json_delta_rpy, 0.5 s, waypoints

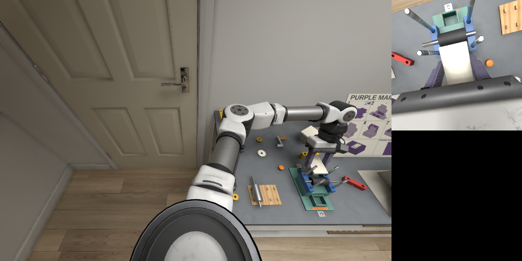R 548 -482 100, -38 0 -93, -1 100 0, 55. Base. Head 0 50. Camera 247 0 671, 64 0 -77, 0 -100 0

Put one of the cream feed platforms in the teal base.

{"arm": {"position": {"x": 1.1, "y": 0.0, "z": -16.7}, "rotation": {"roll": 0.0, "pitch": -0.1, "yaw": 0.0}, "grip": 0.41}}
